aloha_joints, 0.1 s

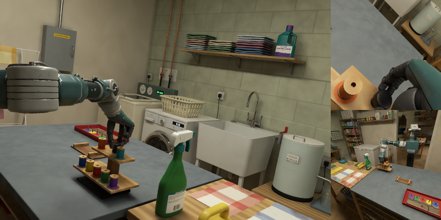R joints 121 71 -120 106 83 -53 28, 559 -296 159, 0 1 -100, 98 18 0, 25, tips 14 26 124, 24 66 125, 6 67 125, -10 41 57, -22 41 53. Torso joints 675. Base. Camera -58 -1075 454, 73 67 -15, 68 -71 15
[2.105, 1.231, -2.095, 1.847, 1.446, -0.922, 0.490, 0.26, 0.014, 0.026, 0.124, 0.024, 0.066, 0.125, 0.006, 0.067, 0.125, -0.010, 0.041, 0.057, -0.022, 0.041, 0.053, 0.675, 0.000, 0.000, 0.000]

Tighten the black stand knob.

[2.018, 1.181, -1.984, 1.926, 1.165, -1.165, 1.081, 0.11, 0.019, 0.046, 0.118, 0.022, 0.055, 0.122, 0.005, 0.058, 0.121, -0.010, 0.042, 0.057, -0.022, 0.042, 0.051, 0.674, 0.000, 0.000, 0.001]
